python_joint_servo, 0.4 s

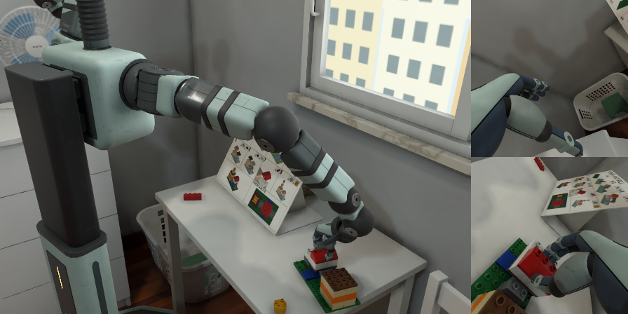R joints 77 85 44 66 7 -55 -140, 295 -533 88, 4 7 -100, 52 85 8, 24, tips 13 23 104, 20 59 105, 5 59 105, -8 34 53. L joints 156 -10 -96 140 -73 -26 -46, 275 388 466, 0 0 -100, -100 0 0, 81, tips 13 10 103, 18 -89 104, 3 -90 105, -11 -90 102. Torso joints 800. Base. Camera -512 -960 792, 67 60 -43, 67 -75 -1
right.servo_j([1.351, 1.481, 0.769, 1.153, 0.118, -0.962, -2.435])
right.gripper.move(0.024)
right.move_thumb(0.013, 0.023, 0.104)
right.move_index(0.020, 0.059, 0.105)
right.move_middle(0.005, 0.059, 0.105)
right.move_ring(-0.008, 0.034, 0.053)
left.servo_j([2.731, -0.173, -1.674, 2.443, -1.277, -0.462, -0.794])
left.gripper.move(0.081)
left.move_thumb(0.013, 0.010, 0.103)
left.move_index(0.018, -0.089, 0.104)
left.move_middle(0.003, -0.090, 0.105)
left.move_ring(-0.011, -0.090, 0.102)
torso.move(0.800)
base.move(0.000, 0.000, 0.000)

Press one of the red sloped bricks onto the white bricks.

right.servo_j([1.612, 1.562, 0.760, 1.238, 0.557, -0.851, -2.690])
right.gripper.move(0.015)
right.move_thumb(0.014, 0.028, 0.102)
right.move_index(0.020, 0.056, 0.104)
right.move_middle(0.005, 0.056, 0.104)
right.move_ring(-0.008, 0.035, 0.051)
left.servo_j([2.734, -0.173, -1.677, 2.442, -1.278, -0.467, -0.795])
base.move(0.000, 0.000, 0.001)
